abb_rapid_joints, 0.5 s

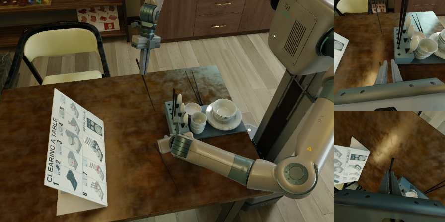R joints 107 42 -131 101 -80 35 117, 663 -206 203, 23 34 -91, -88 -34 -34, 5. L joints 62 41 -82 88 105 -52 -56, 621 112 97, -1 -66 -75, -100 -4 5, 14. Torso joints 797. Base. Camera 809 712 1039, -18 -61 -77, -97 26 2
T_ROB_R: MoveAbsJ [106.9,41.8,-130.7,101.3,-79.7,35.2,117.5], vmax, fine, tool0;
T_ROB_R: g_MoveTo 4.8;
T_ROB_L: MoveAbsJ [62.0,41.5,-82.5,87.6,105.0,-51.7,-55.9], vmax, fine, tool0;
T_ROB_L: g_MoveTo 13.6;
Set_torso [797.4];
Set_base [0.0,0.0,0.0];

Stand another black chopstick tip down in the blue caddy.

T_ROB_R: MoveAbsJ [111.0,36.1,-125.7,115.6,-105.8,48.9,133.0], vmax, fine, tool0;
T_ROB_R: g_MoveTo 0.3;
T_ROB_L: MoveAbsJ [74.0,32.9,-94.9,86.7,86.2,-63.3,-30.9], vmax, fine, tool0;
Set_torso [796.6];
Set_base [0.1,0.1,0.0];
